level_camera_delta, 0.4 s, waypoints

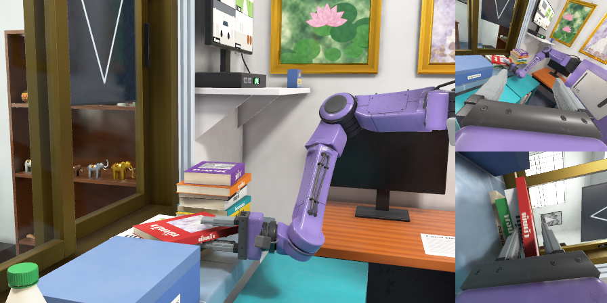R -43 323 1007, -99 -1 16, 1 -100 0, 42. L 282 34 482, -25 7 97, 94 -21 26, 94. Camera 410, 0 14 99, 100 -1 0

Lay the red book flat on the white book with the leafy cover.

R491500499500558498500 L500500500
